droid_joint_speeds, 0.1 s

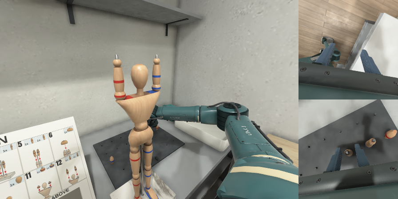R joints 91 65 -101 90 -116 56 50, 590 -423 45, 54 -15 -83, -25 -97 1, 34. L joints 126 4 99 126 -115 -61 -25, 182 511 101, 1 0 -100, 99 10 1, 66. Torso joints 293. Base. Head -40 20. Camera 101 -60 462, 72 -60 -34, -64 -77 0

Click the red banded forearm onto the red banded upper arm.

[-0.11, -0.03, -0.02, -0.04, -0.08, -0.11, 0.07, 0.70, 0.00, 0.00, 0.00, 0.00, 0.00, 0.00, 0.00, 0.40, 0.000, 0.000, 0.000, 0.00, 0.00, 0.00]
